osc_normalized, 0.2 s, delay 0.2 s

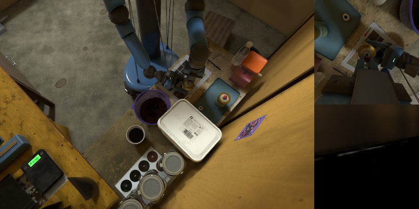R 490 116 34, 44 86 -26, -89 46 0, 54. L 492 120 124, 0 0 -100, -41 -91 0, 16. Base. Camera 882 -124 952, -33 6 -94, 18 98 0

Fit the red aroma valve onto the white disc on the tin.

[0.000, 0.000, 0.000, 0.000, 0.000, 0.000, 0.04, 0.001, 0.000, -0.031, 0.000, 0.000, 0.000, 1.00, 0.000, 0.000, 0.000]
